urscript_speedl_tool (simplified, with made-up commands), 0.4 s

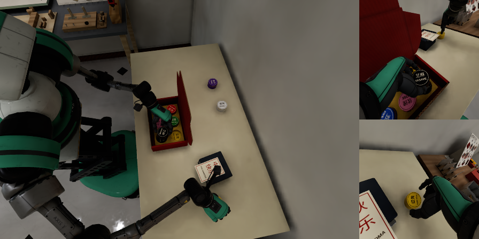R 161 789 1, 10 99 11, 75 0 -66, 44, tips 15 6 124, 15 88 126, 7 43 74, -10 40 66, -21 39 59. L -78 766 309, -11 87 -47, -98 -1 20, 31, tips 15 -17 124, 15 -82 125, 6 -45 63, -11 -43 56, -22 -42 51. Base. Camera 854, 1 90 44, 100 -1 0

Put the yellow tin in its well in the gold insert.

right: speedl(in_tool([-0.008, -0.001, 0.059, 0.00, 0.00, 0.00]), a=5)
right: rq_move(161)
right: set_thumb([0.000, 0.016, 0.000])
right: set_index([0.000, -0.015, 0.000])
right: set_middle([0.000, 0.000, 0.000])
right: set_ring([0.000, 0.000, 0.000])
right: set_little([0.000, 0.000, 0.000])
left: speedl(in_tool([-0.035, 0.012, 0.078, 0.00, 0.00, 0.00]), a=5)
left: rq_move(212)
left: set_thumb([0.000, 0.000, 0.000])
left: set_index([0.000, 0.000, 0.000])
left: set_middle([0.000, 0.000, 0.000])
left: set_ring([0.000, 0.000, 0.000])
left: set_little([0.000, 0.000, 0.000])
set_base([0.000, 0.000, 0.000])
